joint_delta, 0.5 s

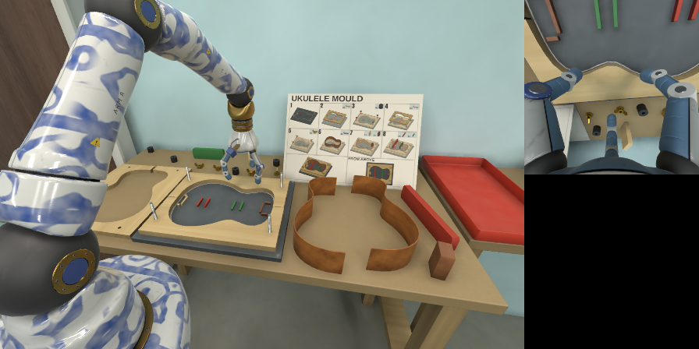R joints 5 37 -9 89 8 54 -72, 565 -97 72, 1 2 -100, 57 82 2, 98, tips 0 -55 146, 46 27 147, -55 32 147. Torso joints 500. Base. Camera -77 -302 463, 84 20 -51, 21 -98 -4

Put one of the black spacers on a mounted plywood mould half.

R500490499493497518501499t500497500i503501500m505497500 B500500500
